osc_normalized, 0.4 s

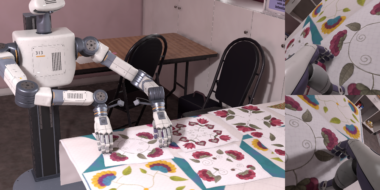R 545 151 18, 1 0 -100, 99 -14 1, 78, tips 15 0 124, 21 93 126, 4 93 125, -12 94 122, -28 95 107. L 586 394 18, 2 -1 -100, -99 14 -2, 78, tips 15 0 124, 21 -93 126, 4 -94 125, -12 -94 122, -28 -95 107. Camera 2161 -426 958, -84 39 -37, 41 91 2

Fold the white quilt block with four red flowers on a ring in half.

[0.002, 0.000, -0.012, 0.000, 0.000, 0.000, -0.63, 0.000, 0.000, 0.000, 0.000, 0.000, 0.000, 0.000, 0.000, 0.000, 0.000, 0.000, 0.000, 0.000, 0.000, 0.000, 0.002, 0.000, -0.010, 0.000, 0.000, 0.000, -0.61, 0.000, 0.000, 0.000, 0.000, 0.000, 0.000, 0.000, 0.000, 0.000, 0.000, 0.000, 0.000, 0.000, 0.000, 0.000]
